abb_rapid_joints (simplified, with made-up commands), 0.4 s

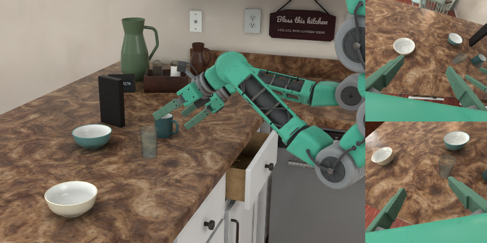R joints 9 -28 64 59 49 -63 151, 596 -220 183, 71 33 -62, 46 -89 5, 104. L joints -23 -21 41 101 141 84 -9, 538 74 319, 80 -8 -60, -10 -100 0, 104. Torso joints 602. Base. Camera -42 1375 798, 36 -87 -34, -93 -38 -1
T_ROB_R: MoveAbsJ [8.6,-27.7,64.3,59.0,49.5,-63.2,150.5], v10, fine, tool0;
T_ROB_R: g_MoveTo 104.0;
T_ROB_L: MoveAbsJ [-22.6,-20.6,41.4,101.4,141.3,84.2,-9.1], v10, fine, tool0;
T_ROB_L: g_MoveTo 104.0;
Set_torso [602.3];
Set_base [0.0,0.0,0.0];

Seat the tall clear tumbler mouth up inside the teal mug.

T_ROB_R: MoveAbsJ [6.4,-29.5,63.0,60.0,46.2,-54.0,154.5], v40, fine, tool0;
